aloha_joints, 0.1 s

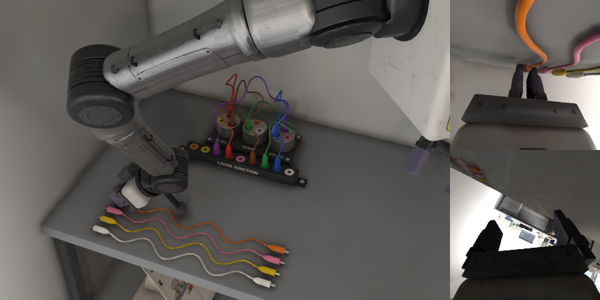R joints -31 5 -15 124 41 -103 33, 126 -67 983, -36 61 -71, -31 -79 -52, 94. L joints 44 54 -115 82 0 -61 -32, 380 509 865, 47 56 -68, -77 64 -1, 11. Torso joints 681. Base. Camera -582 568 1827, 71 -22 -66, -29 -96 0
[0.773, 0.943, -2.002, 1.433, -0.008, -1.064, -0.565, 0.11, -0.545, 0.083, -0.253, 2.160, 0.710, -1.792, 0.568, 1.00, 0.681, 0.000, 0.000, 0.000]

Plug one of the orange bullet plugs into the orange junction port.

[0.818, 0.988, -1.986, 1.507, 0.083, -1.060, -0.622, 0.00, -0.543, 0.082, -0.254, 2.159, 0.710, -1.792, 0.568, 1.00, 0.681, 0.000, 0.000, 0.000]
